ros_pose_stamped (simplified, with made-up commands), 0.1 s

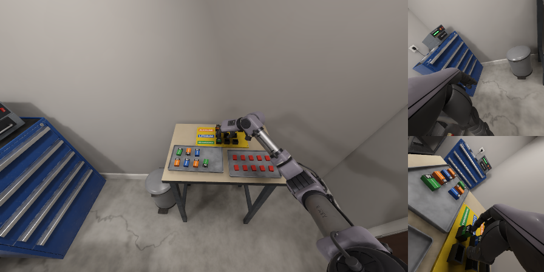R 589 -534 68, 30 -15 -94, 77 62 15, 20, tips 15 23 124, 23 71 126, 5 43 74, -11 40 66, -27 38 59. L 415 301 -9, 0 0 -100, -100 0 0, 96, tips 15 12 123, 26 -105 124, 5 -106 125, -16 -106 122, -40 -102 103. Base. Head -41 45. Camera 221 -54 655, 53 -47 -70, -66 -75 0
right_pose: {position: {x: 0.5890, y: -0.5340, z: 0.0681}, orientation: {x: 0.436, y: 0.884, z: -0.001, w: 0.170}}
right_gripper: {position: 0.0198}
right_thumb: {thumb_x: 0.0147, thumb_y: 0.0225, thumb_z: 0.1241}
right_index: {index_x: 0.0226, index_y: 0.0711, index_z: 0.1264}
right_middle: {middle_x: 0.0050, middle_y: 0.0435, middle_z: 0.0739}
right_ring: {ring_x: -0.0113, ring_y: 0.0403, ring_z: 0.0658}
right_little: {little_x: -0.0270, little_y: 0.0376, little_z: 0.0593}
left_pose: {position: {x: 0.4149, y: 0.3009, z: -0.0090}, orientation: {x: 0.707, y: -0.707, z: 0.000, w: 0.000}}
left_gripper: {position: 0.0960}
left_thumb: {thumb_x: 0.0150, thumb_y: 0.0120, thumb_z: 0.1231}
left_index: {index_x: 0.0259, index_y: -0.1054, index_z: 0.1244}
left_middle: {middle_x: 0.0050, middle_y: -0.1062, middle_z: 0.1253}
left_ring: {ring_x: -0.0161, ring_y: -0.1063, ring_z: 0.1217}
left_little: {little_x: -0.0397, little_y: -0.1020, little_z: 0.1032}
base: {forward: 0.0000, left: 0.0000, turn_left: 0.000}
head: {pan: -0.722, tilt: 0.781}

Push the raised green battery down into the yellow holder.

right_pose: {position: {x: 0.5842, y: -0.5154, z: 0.0743}, orientation: {x: 0.443, y: 0.879, z: -0.014, w: 0.173}}
right_gripper: {position: 0.0195}
right_thumb: {thumb_x: 0.0142, thumb_y: 0.0230, thumb_z: 0.1240}
right_index: {index_x: 0.0224, index_y: 0.0708, index_z: 0.1257}
right_middle: {middle_x: 0.0050, middle_y: 0.0441, middle_z: 0.0733}
right_ring: {ring_x: -0.0116, ring_y: 0.0407, ring_z: 0.0655}
right_little: {little_x: -0.0271, little_y: 0.0376, little_z: 0.0590}
left_pose: {position: {x: 0.4142, y: 0.3015, z: -0.0085}, orientation: {x: 0.707, y: -0.707, z: 0.000, w: 0.000}}
base: {forward: 0.0000, left: -0.0001, turn_left: 0.000}
